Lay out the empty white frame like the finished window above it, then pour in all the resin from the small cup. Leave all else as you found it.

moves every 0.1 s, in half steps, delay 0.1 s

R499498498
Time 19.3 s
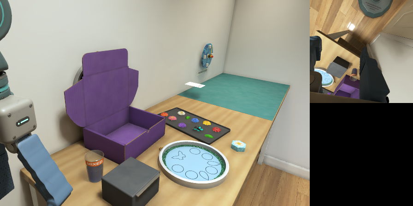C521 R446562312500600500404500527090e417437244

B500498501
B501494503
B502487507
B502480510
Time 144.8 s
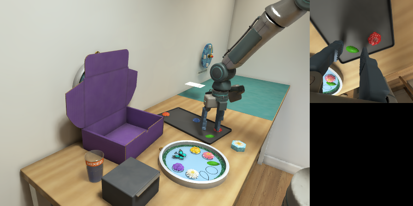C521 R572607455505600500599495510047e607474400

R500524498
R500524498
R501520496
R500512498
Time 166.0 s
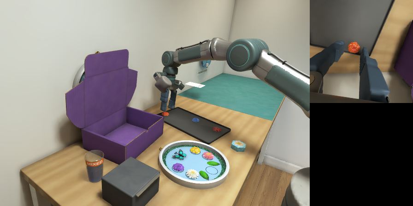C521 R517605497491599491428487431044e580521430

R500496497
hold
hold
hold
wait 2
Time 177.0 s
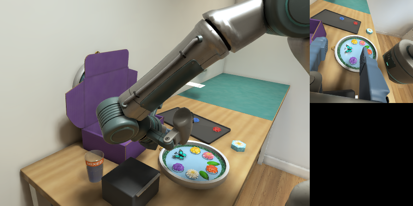C521 R521580385563550560569500428080e555488342

B492568500
B491568500
B491566500
B492562500
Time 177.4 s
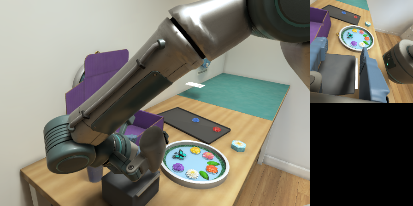C521 R505580361563550560569500428080e538488318

B493557500
B494551499
B495542499
B496532500
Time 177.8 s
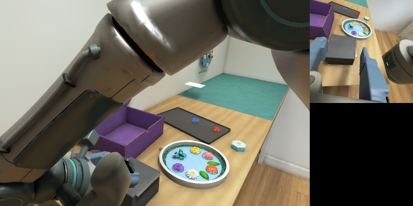C521 R491580341563550560569500428080e525488298

B497521500
B498510500
hold
hold
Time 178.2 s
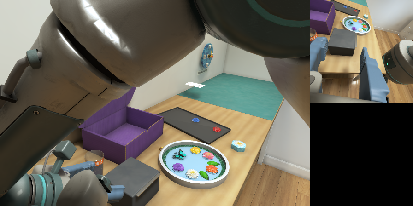C521 R486580332563550560569500428080e519488290

hold
hold
R493500510
R482506525
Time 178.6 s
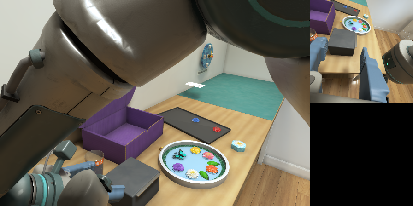C521 R486580333563550560569500428080e519488290

R465514546
R449520564
R438524579
R432526584
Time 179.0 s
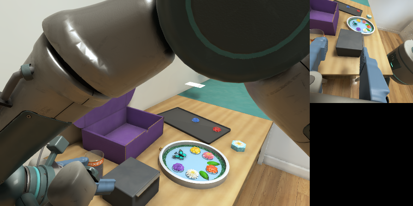C521 R478583341563550560569500427080e513494295

R431528586
R437530586
R452530578
R469528566
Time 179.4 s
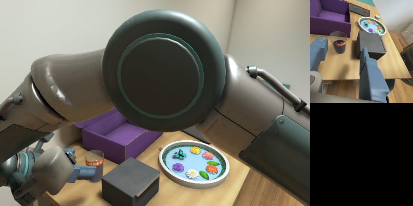C521 R464589359564550559568499427080e504510304

R483518546
R492512527
R498504514
R499502507
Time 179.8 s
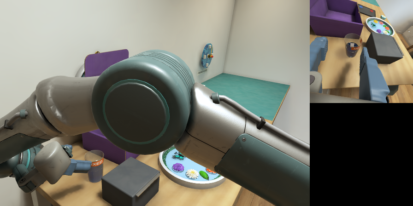C521 R458594369563550559568500427080e500519310

hold
hold
hold
hold
hold
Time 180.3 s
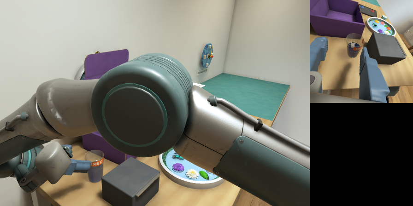C521 R458594370563550560569500428080e500520310

R510506504
R519518506499500501500
R529528513
R533534517
R533532523
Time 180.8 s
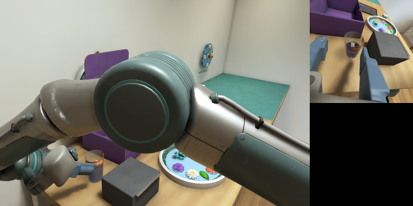C521 R461598372563550560569500428080e501519311

R531526526
R528518523
R523516522
R518510519
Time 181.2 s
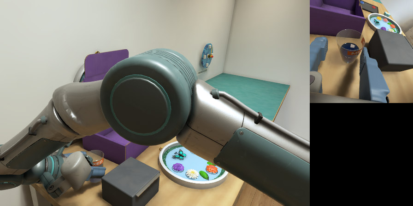C521 R467605377563550560569500428080e502519314

R512508514
R507502507
hold
hold
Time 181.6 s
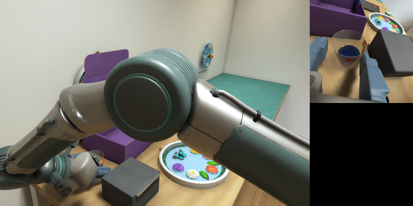C521 R469607380563550560569500428080e502519316

hold
R501496501500500500469
hold
R503498500
hold
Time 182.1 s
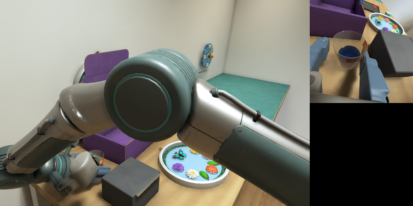C521 R469607380563550560569500428069e502519316

hold
hold
hold
R503498500500500500495
hold
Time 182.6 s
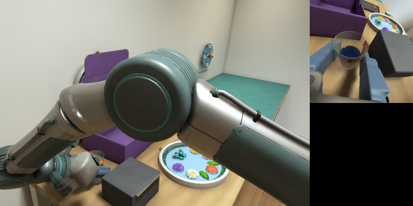C521 R469607380563550560569500428053e502519316

hold
hold
hold
R503498500500500500510
hold
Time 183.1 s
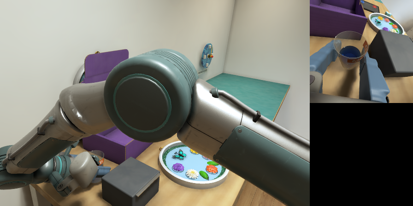C521 R469607380563550560569500428053e502519316

R503498500500500500497
hold
R503498500500500500488
hold
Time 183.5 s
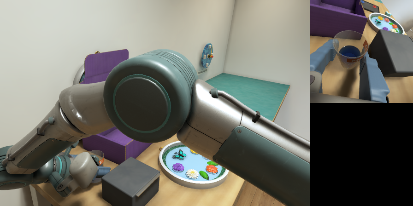C521 R469607380563550560569500428054e502519316

hold
hold
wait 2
R503488500
R503476500
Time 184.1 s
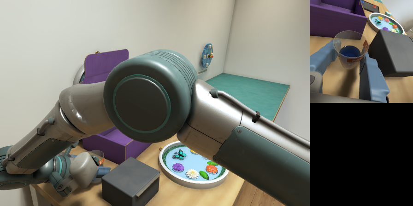C521 R469607380563550560569500428053e502520316

R503458500
R503444500
R503432500
R503430500
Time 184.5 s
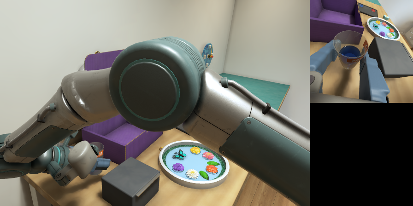C521 R469598380563550560569500428053e504515316

R506430503
R513434504
R537446507500502500500
R561462510500504500500
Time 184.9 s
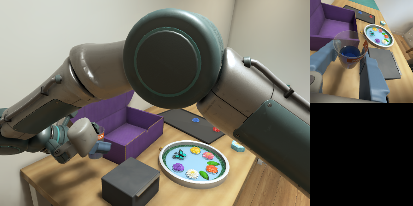C521 R471584380563550560569500428053e508507314

R583480516500506500500
R593494519500508500500
R599502521500508500500
R599502519500508500500
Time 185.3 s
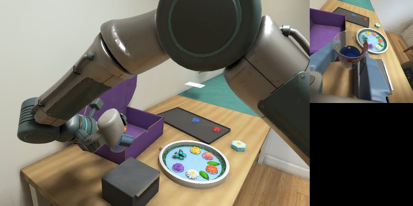C521 R488581384565550557566500425053e517496316

R600502518499508502500
R599504518497508503500
R596512517494508508500
R590522514489508514500
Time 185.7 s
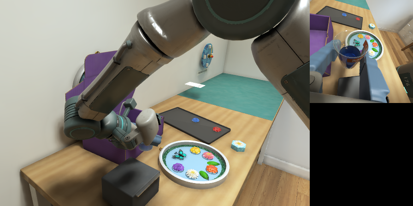C521 R509583388567552553562500421053e527488319

R582532511483506522500
R572540510479506529500
R560544508477506533500
R552544506478506533500
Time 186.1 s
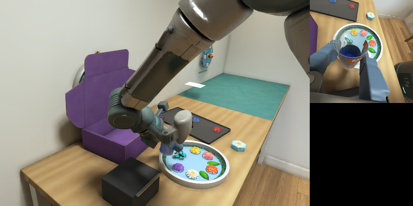C521 R525591391559569542558500419053e540480323

R543540503478504536500
R534534499479502537500
R520524497477502535500
R505516493477502533500
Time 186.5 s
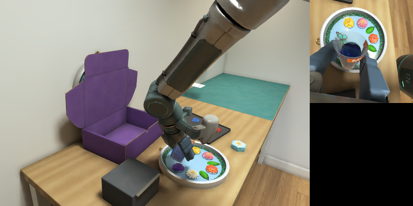C521 R534600392540588527556500417053e552475326

R496506492481502531500
R495502494485500526500
R496498495490500518500
R496498495493500510500
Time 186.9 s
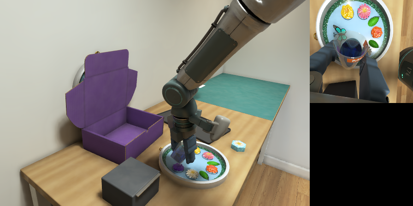C521 R533602391521597514556500417053e559473327

R496498495496500507500
hold
hold
hold
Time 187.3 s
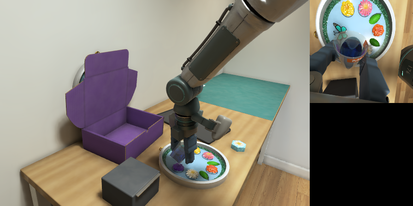C521 R532602391517598512556500417053e561473327

hold
hold
hold
R501496496
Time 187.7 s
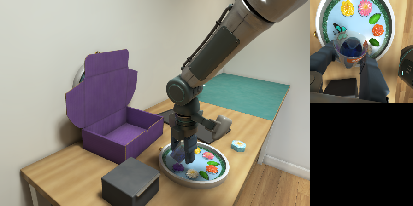C521 R533602391517598512556500417053e561473327

hold
hold
hold
R499498497498500503500
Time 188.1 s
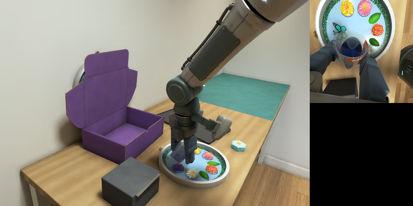C521 R533602391517598512556500417053e561472327

R498500496494500508500
R498500496492500512500
R498500496491500513500
R497500498493500514500
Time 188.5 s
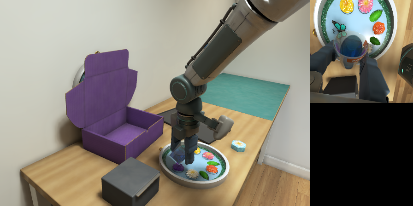C521 R532602390511599507556500417053e562472328

R497500498493500514500
R498500496492500512500
R498500496492500512500
R498500496493500510500
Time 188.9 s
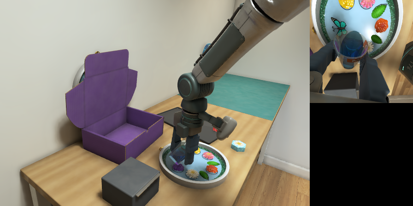C521 R531603390502600501556500417053e565473329

R498500496493502510500
R498500496493502510500
R498498496493500510500
R499498497495500511500
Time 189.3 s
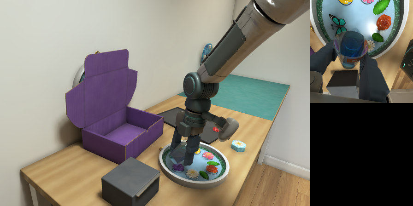C521 R531604390495600496555500417053e566473331

R499500497495500511500
R499500497493500510500
R499500497493500510500
R499500497493500510500
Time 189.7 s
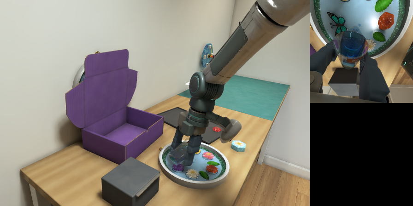C521 R530604390487599491555500417053e568474333

R499500494493500510500
R498500496493500510500
R499500497495500511500
R499500497495500511500
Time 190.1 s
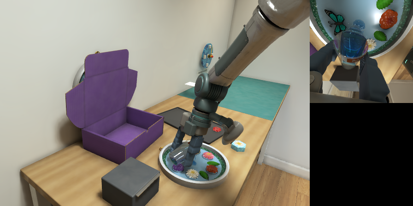C521 R530605389480597486556500417053e569475336

R499498497493500510500
R498496499493500510500
R499494497492500512500
R501492496492500512500
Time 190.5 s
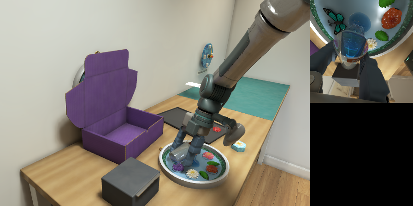C521 R530605389472594482556500417053e571476338

R501490496493500510500
R499490497493500510500
R499492497493500510500
R500492500493500510500
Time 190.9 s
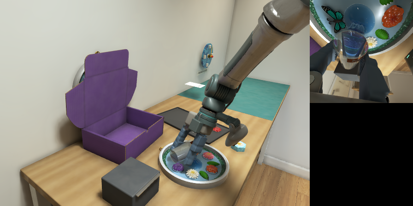C521 R530603389465591477556500417053e573477340

R501492498493500510500
R501492498493500510500
R501492496492502512500
R501490496490500515500
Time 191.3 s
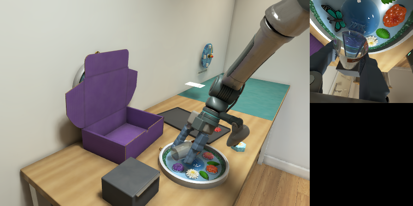C521 R530602389458587472556500417053e574478343

R501486498488500518500
R500486500488500518500
R501486498487500520500
R502486497486500522500
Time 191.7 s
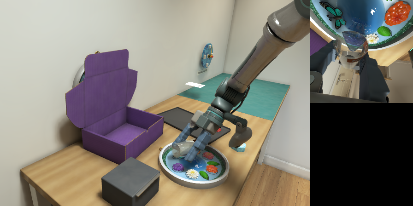C521 R530600389448578465556500417053e577481347

R504486501485500523500
R504486501485500523500
R504486501485500523500
R503486499487500520500
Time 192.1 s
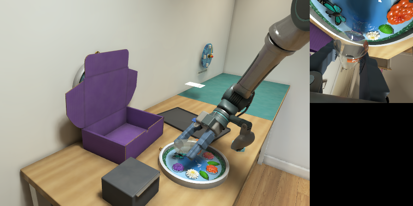C521 R531597390436564457556500417053e581485353

R503488499489502517500
R501492498493502514500
R503494499495500511500
R502494497496500507500
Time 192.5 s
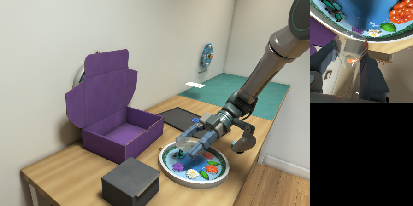C521 R531596390429552453555500417053e584490358

R501496498495500504500
R499496497
hold
hold
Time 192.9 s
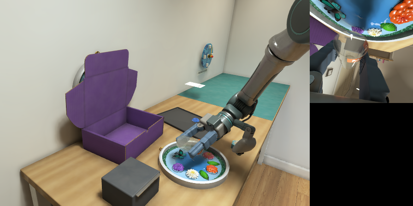C521 R531595390428549452555500417053e584492360

hold
hold
hold
hold
